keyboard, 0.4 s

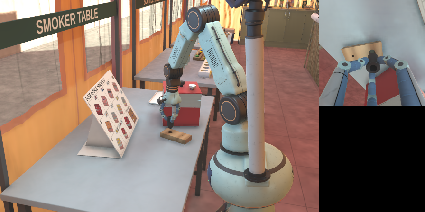R 75 682 1561, -1 100 1, -28 -1 96, 26, tips 0 -17 146, 19 11 146, -21 12 146. Base. Camera 785, 1 37 93, 100 -2 0

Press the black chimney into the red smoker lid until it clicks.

> d1 r85 w30 x15 thumb 0 1 -1 index -3 -1 -2 middle 2 -3 -2
